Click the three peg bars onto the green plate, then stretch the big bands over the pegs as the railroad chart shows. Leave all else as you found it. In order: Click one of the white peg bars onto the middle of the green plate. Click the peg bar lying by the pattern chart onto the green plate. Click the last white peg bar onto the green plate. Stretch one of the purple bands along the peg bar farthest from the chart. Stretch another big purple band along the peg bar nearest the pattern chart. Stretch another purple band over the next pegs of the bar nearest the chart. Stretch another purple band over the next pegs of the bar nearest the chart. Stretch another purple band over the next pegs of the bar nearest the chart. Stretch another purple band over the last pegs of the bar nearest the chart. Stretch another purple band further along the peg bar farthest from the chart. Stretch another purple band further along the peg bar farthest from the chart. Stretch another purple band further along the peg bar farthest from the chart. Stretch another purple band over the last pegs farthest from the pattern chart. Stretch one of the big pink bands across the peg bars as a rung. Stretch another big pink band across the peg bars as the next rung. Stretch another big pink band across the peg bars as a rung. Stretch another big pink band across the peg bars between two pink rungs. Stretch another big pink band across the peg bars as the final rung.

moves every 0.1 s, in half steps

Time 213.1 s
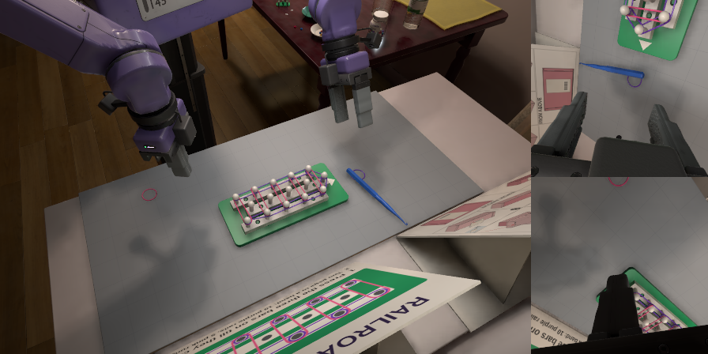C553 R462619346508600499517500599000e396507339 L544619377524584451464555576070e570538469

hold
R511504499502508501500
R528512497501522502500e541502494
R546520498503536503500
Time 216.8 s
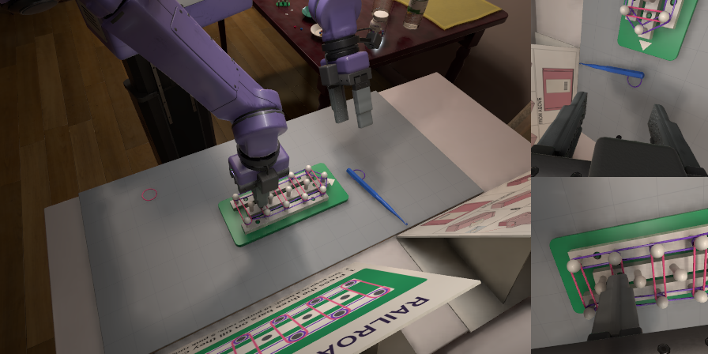C553 R496638344500600500591500542000e443519344 L544619377524584451464555576070e570538469

R499432502e468460504
R499450502
R500474500500500500500
R500492500
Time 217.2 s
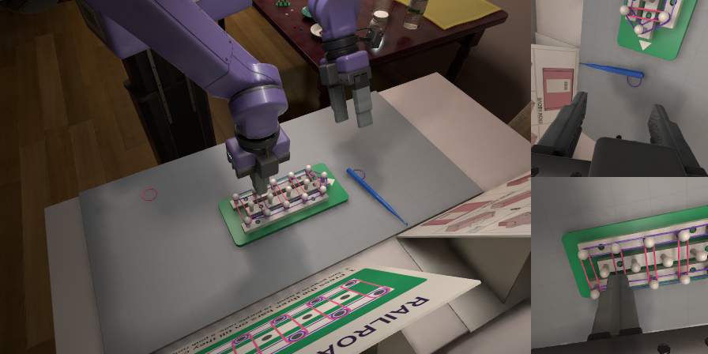C553 R496629344500600500591500542000e438513345 L544619377524584451464555576070e570538469

hold
hold
hold
hold
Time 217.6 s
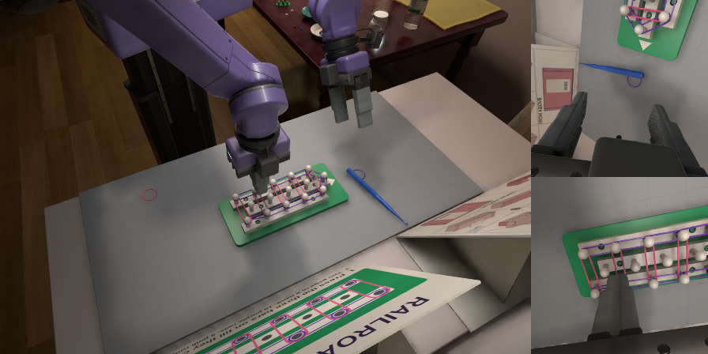C553 R496629344500600500591500542000e438513345 L544619377524584451464555576070e570538469

R472492497500500500540
R440482493500500500540
R404470487500500500540
R384464486500500500530e402450497
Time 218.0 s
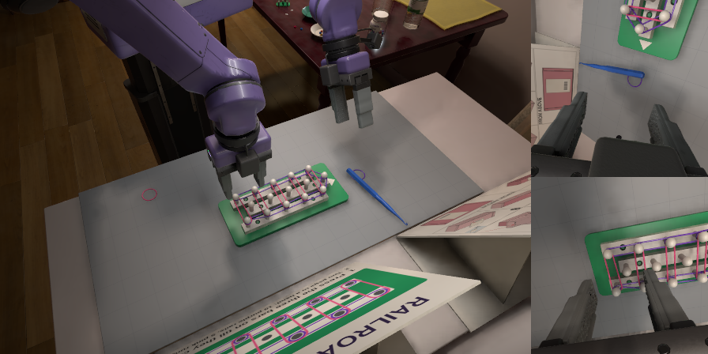C553 R486626342500600500591500542066e432509344 L544619377524584451464555576070e570538469

R379462487e393454499
R387466489e394462501
R407472490
R432480493
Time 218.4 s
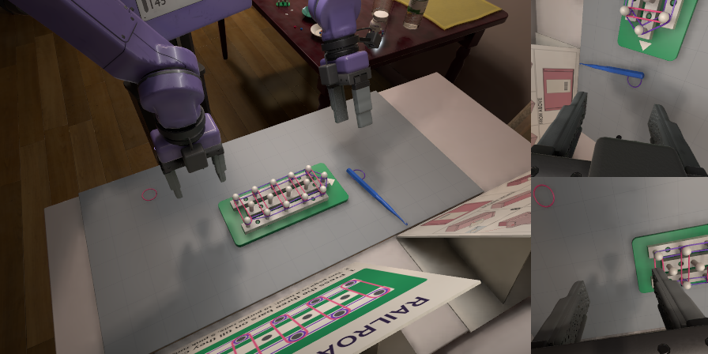C553 R468620341501600500591499542070e415502344 L544619377524584451464555576070e570538469

R460488496
R480494499
hold
hold
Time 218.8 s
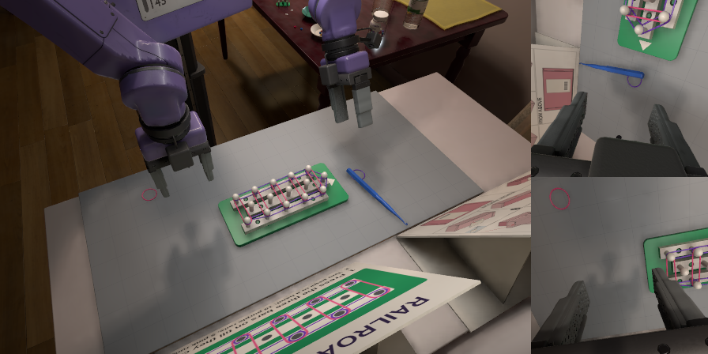C553 R464619340500600500591500542070e410500345 L544619377524584451464555576070e570538469

R500500500500500500500
hold
hold
hold
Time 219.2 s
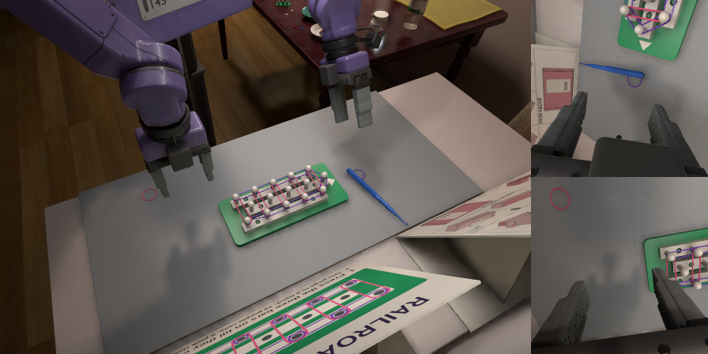C553 R464619340500600500591500542070e410500345 L544619377524584451464555576070e570538469

hold
hold
hold
hold
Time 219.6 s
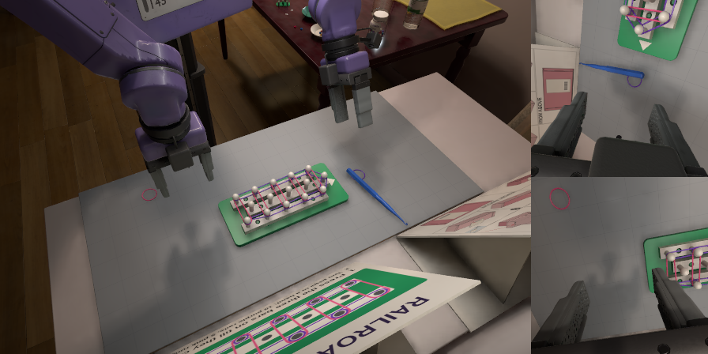C553 R464619340500600500591500542070e410500345 L544619377524584451464555576070e570538469

done
